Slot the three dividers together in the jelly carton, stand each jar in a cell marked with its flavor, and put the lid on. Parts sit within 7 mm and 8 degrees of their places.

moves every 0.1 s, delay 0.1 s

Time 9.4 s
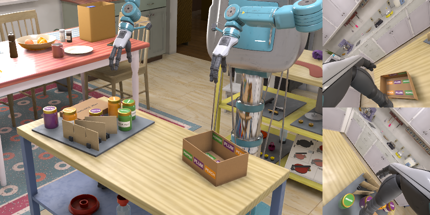C524 R458638669500600500455500411096t515488623i521606624m504606625e475535736 L552630613500600500545500589096t515512623i521394624m504394625e617570587

hold
B495498500
B483494499
B469488498
B459484498
B457483498
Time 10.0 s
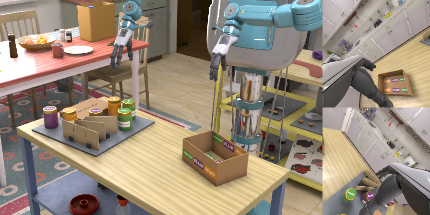C524 R459638682500600500454500411096t515488623i521606624m504606625e476535749 L553630625500600500546500589096t515512623i521394624m504394625e618570599

B463486498
B476491498
hold
hold
hold
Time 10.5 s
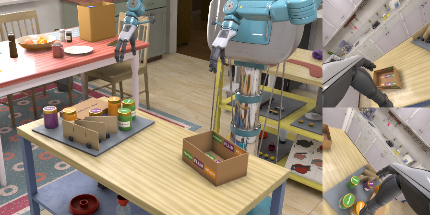C524 R460638695500600500454500411096t515488623i521606624m504606625e478535762 L554630638500600500546500589096t515512623i521394624m504394625e619570611

hold
hold
hold
hold
hold
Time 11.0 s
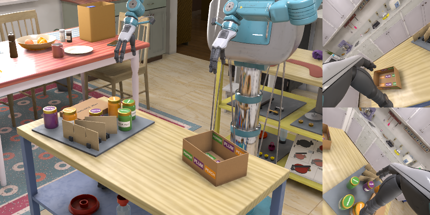C524 R460638694500600500454500411096t515488623i521606624m504606625e478535762 L554630637500600500546500589096t515512623i521394624m504394625e619570611

hold
hold
hold
hold
Re501499500 Le500502499
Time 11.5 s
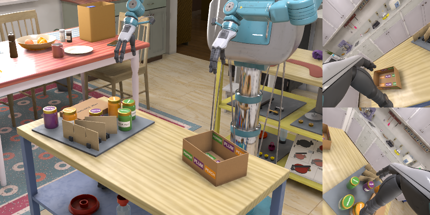C524 R460638694500600500454500411096t515488623i521606624m504606625e478535762 L554630638500600500546500589096t515512623i521394624m504394625e619570611

R500499500e502499499 L500499500e500503499
Re503498499 Le499505498
Re504498499 Le499505498
Re505499498 Le499507498
Re505499498 Le499507498
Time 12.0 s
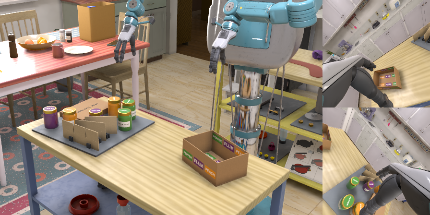C524 R460638694500600500454500411096t515488623i521606624m504606625e479535761 L554629637500600500546500589096t515512623i521394624m504394625e618573610

R500499500e506499498 Le499509497
Re508499498 Le498509497
Re509500497 Le498510497
Re510499497 L500499500e498510497
Re510500496 Le497510497
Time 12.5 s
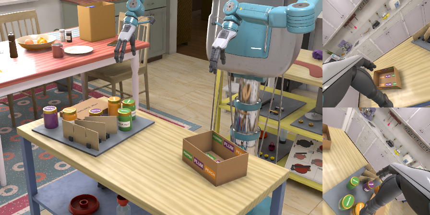C524 R460638694500600500454500411096t515488623i521606624m504606625e484534760 L554629637500600500546500589096t515512623i521394624m504394625e618578608

Re511500496 Le497511498
Re512501496 Le497510498
Re513502496 Le497511498
Re513502496 Le496511498
Re513502495 Le496510498
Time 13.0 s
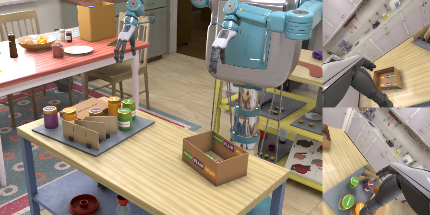C524 R460638694500600500454500411096t515488623i521606624m504606625e490535758 L554629637500600500546500589096t515512623i521394624m504394625e616584607

Re513503495 Le496510498
Re514504495 L500501500e496510498
R500501500e514504495 Le496510498
Re512504495 Le496509499
Re510503496 Le497507499
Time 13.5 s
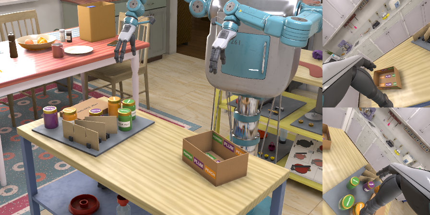C524 R460638694500600500454500411096t515488623i521606624m504606625e497537755 L554629637500600500546500589096t515512623i521394624m504394625e614589606

Re507503497 Le498505499
R500501500 L500501500
Re503502499 Le499503500
hold
hold
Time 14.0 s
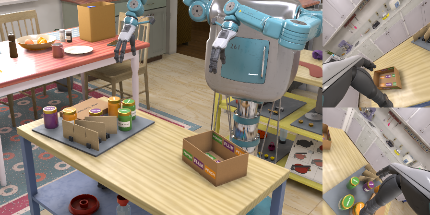C524 R461638694500600500454500411096t515488623i521606624m504606625e500538754 L554630638500600500546500589096t515512623i521394624m504394625e613591606

hold
hold
R499501500
R496500499499500501500
R489498497498501503500
R480496495496502505500
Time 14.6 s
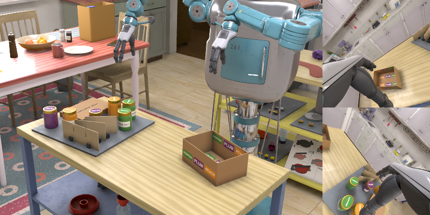C524 R458638694498600499453498412096t515488623i521606624m504606625e499539755 L554629637500600500546500589096t515512623i521394624m504394625e613591606

R471495494494502507500
R463493493493503508500
R455492494492505510500
R448493495491507512500
R444495497492509512500e480537517
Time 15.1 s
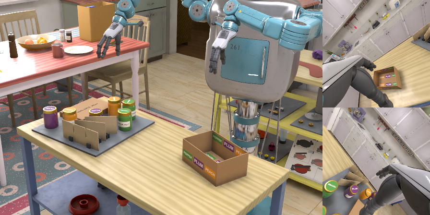C524 R436634690481597486449478417096t515488623i521606624m504606625e492550762 L554630637500600500546500589096t515512623i521394624m504394625e613591606

R441497500493511511500e479542514
R441502502495511509500e478547511
R442509503496512507500e478551506
R446516502497512505500e478554500
R452523499499512502500e479555493
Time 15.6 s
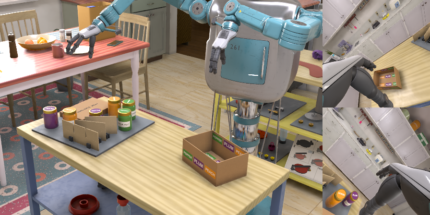C524 R405637690464592482437462432096t515488623i521606624m504606625e480574766 L554630638500600500546500589096t515512623i521394624m504394625e613591606

R460530494501510498500e480555485
R470535487501508494500e481553477
R479538479501505491500e484549471
R489538471500502488500e487544464
R499535461499499487500e490538459
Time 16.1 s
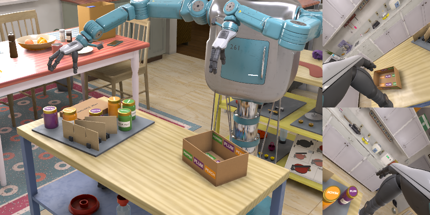C524 R391655682475596487425473440096t515488623i521606624m504606625e471601752 L554630638500600500546500589096t515512623i521394624m504394625e613591606

R508532454498496486500e493532456
R514527450497494486500e496525454
R519520448496492487500e498519455
R523514448495490489500e501514458
R525509451495489490500e503510461
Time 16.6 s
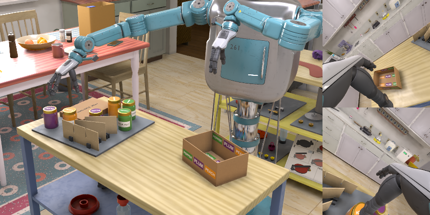C524 R400669655502598480428488431096t515488623i521606624m504606625e469614728 L554630637500600500546500589096t515512623i521394624m504394625e613591606

R524504456495490492500e504506465
R522501462496491494500e504504471
R519499469496492495500e505502477
R515499477497494497500
R509498486498496498500
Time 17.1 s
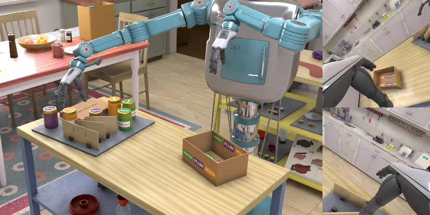C524 R412669636516595475439490422096t515488623i521606624m504606625e472616713 L554630637500600500546500589096t515512623i521394624m504394625e613591606

R504499494
hold
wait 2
R500501501 L500501499m500501500
R500507500t500506501i500494501m500494500 L502503493500501501500t500494501i500506501m500506500e510494495
R500514500t500511501i500489501m500488500 L505507484500502501500t500489501i500511501m500512500e521489490
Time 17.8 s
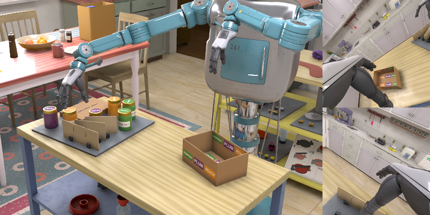C524 R413669634518595474440490421096t515488623i521605624m504606625e472617711 L554630637500600500546500589096t515512623i521395624m504394625e615590605

R500524499t500511501i500488501m500488500 L509512471501504502500t500488501i500512501m500512500e534487487
R500531499499501500500t500512500i500488500m500488500 L511517461501505503500t500487500i500512500m500512500e546497483
R500527500t500512500i500489500m500488500 L513520455501506504500t500488500i500511500m500512500e552510484
R501519500500500500500t500512500i500489500m500488500e510499473 L514521453502507504500t500488500i500511500m500512500e554522487
R502510500t500513500i500489500m500488500e507496479 L515521453502507503500t500487500i500511500m500512500e553524492
